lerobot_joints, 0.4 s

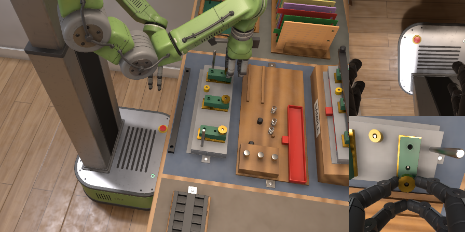R joints -28 -6 30 89 120 148 50, 415 -18 891, 0 0 -100, -13 99 0, 18, tips 19 -17 146, 18 17 146, -18 5 141, -18 -5 141. L joints -22 -32 -8 92 164 61 -85, 126 180 602, 0 0 -100, 0 -100 0, 126, tips 18 74 147, 18 -74 147, -18 -74 147, -18 74 147. Torso joints 777. Base. Camera 357 -750 1692, -10 55 -83, 99 17 -1
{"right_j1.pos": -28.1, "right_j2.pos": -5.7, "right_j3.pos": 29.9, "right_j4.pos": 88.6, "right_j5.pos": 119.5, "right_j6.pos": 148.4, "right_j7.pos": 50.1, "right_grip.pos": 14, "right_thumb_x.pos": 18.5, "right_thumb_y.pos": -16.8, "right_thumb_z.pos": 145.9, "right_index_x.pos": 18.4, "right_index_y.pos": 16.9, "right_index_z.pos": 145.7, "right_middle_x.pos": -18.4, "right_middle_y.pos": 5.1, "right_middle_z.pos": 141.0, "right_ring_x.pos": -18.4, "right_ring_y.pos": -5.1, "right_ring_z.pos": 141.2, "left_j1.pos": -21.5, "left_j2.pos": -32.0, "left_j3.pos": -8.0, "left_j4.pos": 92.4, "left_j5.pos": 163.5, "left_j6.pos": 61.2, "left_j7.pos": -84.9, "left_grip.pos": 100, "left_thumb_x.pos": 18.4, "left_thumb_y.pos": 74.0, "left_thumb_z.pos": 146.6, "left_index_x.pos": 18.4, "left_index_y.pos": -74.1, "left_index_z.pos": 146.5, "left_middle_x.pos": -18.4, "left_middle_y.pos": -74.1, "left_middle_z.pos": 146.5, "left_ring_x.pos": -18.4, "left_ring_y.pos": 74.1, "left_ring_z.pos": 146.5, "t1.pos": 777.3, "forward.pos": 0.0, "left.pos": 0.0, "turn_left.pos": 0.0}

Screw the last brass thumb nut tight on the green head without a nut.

{"right_j1.pos": -26.2, "right_j2.pos": -3.1, "right_j3.pos": 21.1, "right_j4.pos": 97.0, "right_j5.pos": 115.0, "right_j6.pos": 153.9, "right_j7.pos": 100.0, "right_grip.pos": 2, "right_thumb_x.pos": 18.6, "right_thumb_y.pos": -0.4, "right_thumb_z.pos": 138.8, "right_index_x.pos": 18.4, "right_index_y.pos": -6.6, "right_index_z.pos": 135.0, "right_middle_x.pos": -18.4, "right_middle_y.pos": -5.7, "right_middle_z.pos": 136.6, "right_ring_x.pos": -18.4, "right_ring_y.pos": 4.7, "right_ring_z.pos": 136.7, "left_j1.pos": -21.6, "left_j2.pos": -32.0, "left_j3.pos": -8.0, "left_j4.pos": 92.3, "left_j5.pos": 163.5, "left_j6.pos": 61.2, "left_j7.pos": -84.9, "left_grip.pos": 100, "left_thumb_x.pos": 18.4, "left_thumb_y.pos": 74.0, "left_thumb_z.pos": 146.6, "left_index_x.pos": 18.4, "left_index_y.pos": -74.1, "left_index_z.pos": 146.5, "left_middle_x.pos": -18.4, "left_middle_y.pos": -74.1, "left_middle_z.pos": 146.5, "left_ring_x.pos": -18.4, "left_ring_y.pos": 74.1, "left_ring_z.pos": 146.5, "t1.pos": 777.5, "forward.pos": -0.2, "left.pos": 0.1, "turn_left.pos": 0.0}
